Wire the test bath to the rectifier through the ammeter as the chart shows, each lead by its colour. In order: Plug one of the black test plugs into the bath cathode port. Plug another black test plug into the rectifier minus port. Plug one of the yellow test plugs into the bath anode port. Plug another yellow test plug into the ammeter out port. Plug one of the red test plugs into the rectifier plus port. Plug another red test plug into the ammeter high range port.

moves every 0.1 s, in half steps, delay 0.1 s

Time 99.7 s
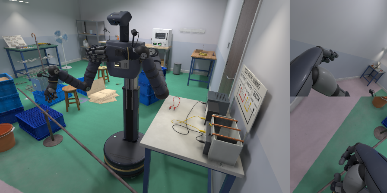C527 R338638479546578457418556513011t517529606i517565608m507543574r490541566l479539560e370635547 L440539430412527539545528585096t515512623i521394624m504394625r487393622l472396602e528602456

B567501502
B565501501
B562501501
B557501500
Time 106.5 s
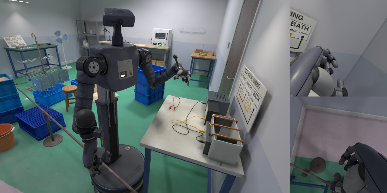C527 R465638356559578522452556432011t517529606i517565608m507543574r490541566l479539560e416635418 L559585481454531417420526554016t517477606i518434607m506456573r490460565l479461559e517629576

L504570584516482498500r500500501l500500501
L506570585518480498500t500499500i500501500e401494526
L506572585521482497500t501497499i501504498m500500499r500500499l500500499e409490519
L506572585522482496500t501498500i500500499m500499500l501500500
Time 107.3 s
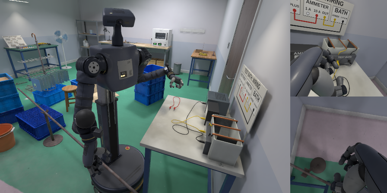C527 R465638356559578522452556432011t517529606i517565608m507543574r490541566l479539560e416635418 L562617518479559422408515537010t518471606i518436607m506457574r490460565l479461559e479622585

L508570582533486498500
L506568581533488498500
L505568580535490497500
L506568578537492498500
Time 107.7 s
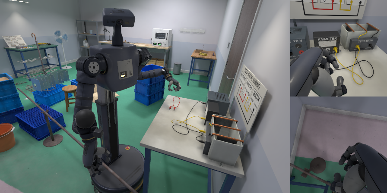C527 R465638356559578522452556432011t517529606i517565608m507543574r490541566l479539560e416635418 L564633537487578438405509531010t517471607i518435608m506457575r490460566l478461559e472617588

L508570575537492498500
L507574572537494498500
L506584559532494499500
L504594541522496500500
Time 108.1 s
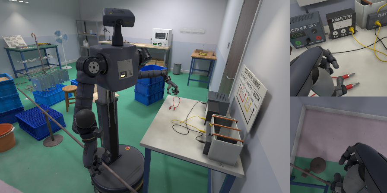C527 R465638357559578522452556432011t517529606i517565608m507543574r490541566l479539560e416635418 L566650553490591460404502527010t517471607i518435608m506457575r490460566l478461559e469615589

L502590523513498499500
L501576510
L499550502503500499500
L498520499
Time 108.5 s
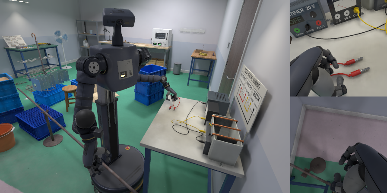C527 R466638356559578522452556432011t517529606i517565608m507543574r490541566l479539560e416635418 L566667557490593465404500527010t517471607i518435608m506457575r490460566l478461559e469618586

hold
hold
hold
L499502497
L496516481500502500500
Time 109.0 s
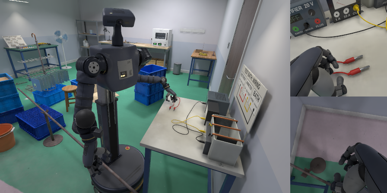C527 R465638356559578522452556432011t517529606i517565608m507543574r490541566l479539560e416635418 L566668556491593465404500527010t517471607i518435608m506457575r490460566l478461559e469618585

L491532463
L489538462500502500500e498508489
L491536470500504500500e503496507
L496534485e508488520
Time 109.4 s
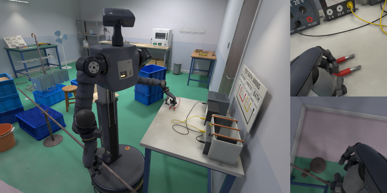C527 R465638356559578522452556432011t517529606i517565608m507543574r490541566l479539560e416635418 L564675549490593466404500529010t517471607i518435608m506457575r490460566l478461559e468619584

L498530496e511486524
L498518499e507490514
hold
hold
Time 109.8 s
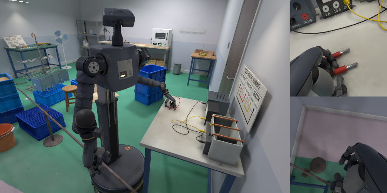C527 R465638356559578522452556432011t517529606i517565608m507543574r490541566l479539560e416635418 L564678548490593466404500529010t518471606i518435608m506457575r490460566l478461559e470617587

hold
L500504500t499496501i500504501
hold
L500502500i500505500
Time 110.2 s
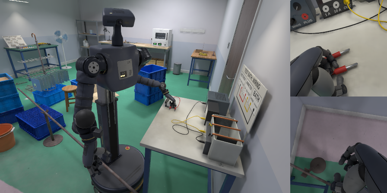C527 R465638356559578522452556432011t517529606i517565608m507543574r490541566l479539560e416635418 L564678548490593466404500529007t518469606i518438608m506457575r490460566l478461559e470617587

L498502499t500497500i501505500
L498500499i501505500
L500496500t500501500i500501500
L503476499500498500500t500500499i500502498m500500499r500500499
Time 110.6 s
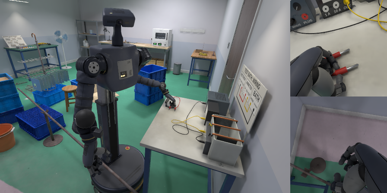C527 R466638357559578522452556432011t517529606i517565608m507543574r490541566l479539560e416635418 L563678548489593466404500529004t518467607i519441609m506457575r490460566l478461559e470617587

L510454499500492500500t500497497i500504496m500500497r500500497l501499498
L524440499501482503500t500498498i500502498l501499497
L539436499499472504500t500497499i500503499m500500497r500500497
L548448500499466504500m500500497r500500497l500500498
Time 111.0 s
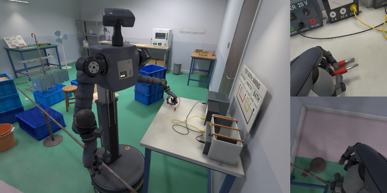C527 R465638356559578522452556432011t517529606i517565608m507543574r490541566l479539560e416635418 L569666548493593465401498517003t518466605i518441607m506457572r490460563l479460557e471618587

L552466501499464504500t501497499i501505499m500500497r500500497l500500498
L553480499499462504500i501504499m500500497r500500497l500500498
L552490498499462504500t500498499m500500497r500500497l501499498
L550494500499464504500t500497499m500500497l500499498
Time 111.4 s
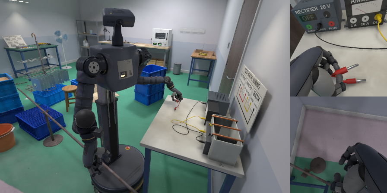C527 R465638356559578522452556432011t517529606i517565608m507543574r490541566l479539560e416635418 L580661548500593463401495488002t518466606i519442608m506456568r490460560l479460554e478626579

L550498500498464503500t500498499m500500497r500499498l500499498e543524478
L552500498498462503500i500504498e545522479
L552502498499462504500m500499498l500499499
L552502498499464504500r499499499
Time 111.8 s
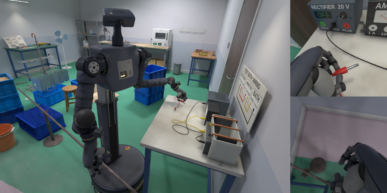C527 R465638357559578522452556432011t517529606i517565608m507543574r490541566l479539560e416635418 L592661548507592462408491461002t518466606i518442608m506456565r490459558l478459552e489632573

L550502497501464503500m500499500
L549500499501462503500r499499500
L550502500498462503500r500499500
L552502498498464503500t500497498i501505497m500500499r500499499
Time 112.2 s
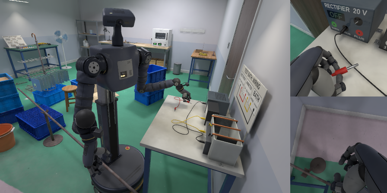C527 R465638356559578522452556432011t517529606i517565608m507543574r490541566l479539560e416635418 L604661548515592464423488437003t518466606i518442608m506455565r490458558l478458552e500638561

L552502498499464504500t500497499i501504498
L552506498499462504500t500497498i501505497r500499499l500500499
L550512497498462503500t500496498i501506497m500500499r500499499
L550520497498464503500t500495498
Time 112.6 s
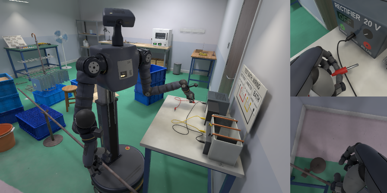C527 R466638356559578522452556432011t517529606i517565608m507543574r490541566l479539560e416635418 L615663548522592468445485418002t518466606i518442608m506455563r490457557l478458551e513639550

L549528499499466502500i501507496
L540530500499470502500t501494497
L528526497499478502500t501493497i502508496
L516514498500488500500
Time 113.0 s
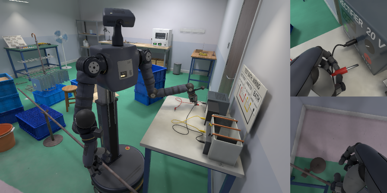C527 R466638356559578522452556432011t517529606i517565608m507543574r490541566l479539560e416635418 L624669547527592472464483408002t518466606i518442608m506455563r490457556l478458551e523638542

Lt500495498i501506497
Lt500497499i500504498
Lm500500501r500500501l501500501
hold
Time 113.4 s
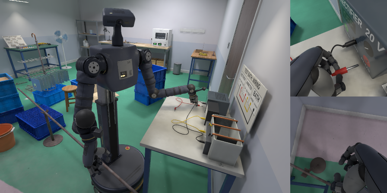C527 R465638357559578522452556432011t517529606i517565608m507543574r490541566l479539560e416635418 L625669547528592473466483408002t518466606i518442608m506455563r490457556l478458551e523638541

L501500498m500500502r500501501
L504498498500496500500
L509498497500492500500
L515500496
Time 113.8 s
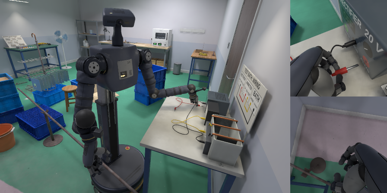C527 R465638357559578522452556432011t517529606i517565608m507543574r490541566l479539560e416635418 L626669547528592474469483407003t518466606i518442608m506455565r490458558l479459552e525637540

L518500495
L518500495
L516498494
L516498494e517494504
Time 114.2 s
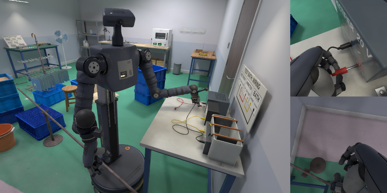C527 R466638356559578522452556432011t517529606i517565608m507543574r490541566l479539560e416635418 L630669546528592474469483406003t518466606i518442608m506455565r490458558l479459552e528636539

L513498494
L507500497
hold
hold
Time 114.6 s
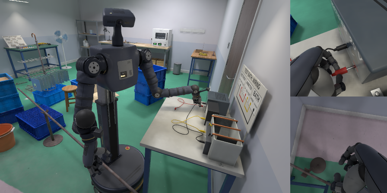C527 R466638356559578522452556432011t517529606i517565608m507543574r490541566l479539560e416635418 L632669545529592474469483406003t518466606i518442608m506455565r490458558l479459552e530635539

L503500499
L507500497t501494498i501507497r500500501l500501501
L513500494t501490495i502510494
L519500493t502488494i502513493m500500499r500500499l500500499
L523500491t503486493i503514492r500499498
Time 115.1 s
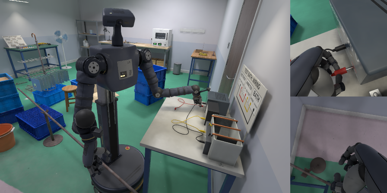C527 R465638357559577522452556432011t517529606i517565608m507543574r490541566l479539560e416635418 L633669545528592474469483406001t516465605i521443607m506455565r490458558l478459553e532635538

L524500489t504484492i501516490m500500498
L525498488t504482491i498518487
L527500489t507480489i503520486
L530502487t507478487i504521485
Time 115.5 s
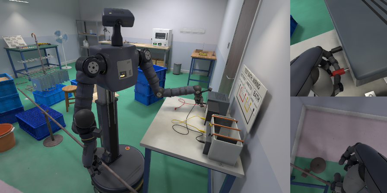C527 R465638357559577522452556432011t517529606i517565608m507543574r490541566l479539560e416635418 L636669544528592474470483406001t513465605i519443607m506455563r490457556l478459551e535633537

L532502488
L532502488498502499500
R508502498 L530502487
hold
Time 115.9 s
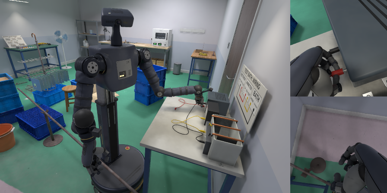C527 R464638357560577522453556432011t517529606i517565608m507543574r490541566l479539560e416635418 L637669543528592474470483406000t511464604i519443607m506455563r490457556l478459551e536633537

hold
L514502493t508484492i504517490
L504502498t503494498i501507497
L497504501t500501500i500500499
L494504501t499502500i500498500
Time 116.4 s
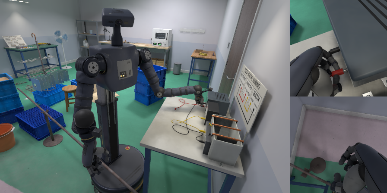C527 R465638356559577522452556432011t517529606i517565608m507543574r490541566l479539560e416635418 L637669543529592474470483406000t511464605i518442608m506455563r490457556l478459551e534634537

L491502503t499504499i500498499
R502498501 L486500507t499505501i500497500
R502498501 L490500508
Lt501501500i500497500m500500501r500500501l500500501
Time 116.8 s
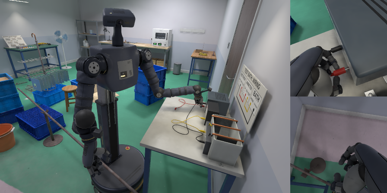C527 R465638356559578522452556432011t517529606i517565608m507543574r490541566l479539560e416635418 L634669544528592473469482407007t510469605i518439608m506455563r490457556l478459551e533634538

Lt504500500m500501505r500501502
L500500500t505500501i499498500m500502507r500502506l501502505
Lt506498501i500504500m500501510r500502509l501502508
R497500501 L501500496t504496501
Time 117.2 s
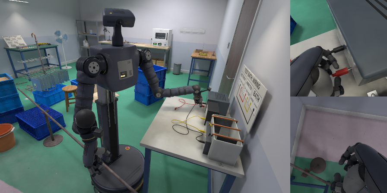C527 R466638356559578522452556432011t517529606i517565608m507543574r490541566l479539560e416635418 L634669545528592473469482407008t514470606i518436608m506457569r490459560l479460554e532634538

L502500497i501505500
Lt501501500i500505500
L499500502i501505500
Lt501500499i500501499
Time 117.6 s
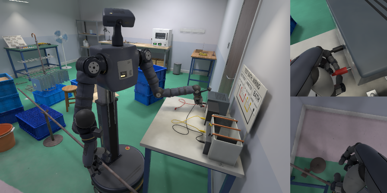C527 R465638357559578522452556432011t517529606i517565608m507543574r490541566l479539560e416635418 L634669544528592473469483407004t517468606i518442608m506457574r490459566l479461560e533634538

L501500498t501494498i501502498m500500498r500500497l500500498
Lt501491496i501504496m500500497
Li501505497r500500497l501500497
Lt501493497i501507497m500500497r500500497l501499497
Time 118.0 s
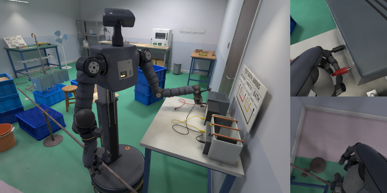C527 R465638357559578522452556432011t517529606i517565608m507543574r490541566l479539560e416635418 L634669544528592473469482407002t517466605i519442607m506457572r490459564l479461558e533634538

Lm500500497r500500497
Lt501491497i501509496m500500497r500500497l500500498
L503500499t502484491i503516490m500500497r500500497l500500498
L507500497t503478486i505521485m500500497l500500498
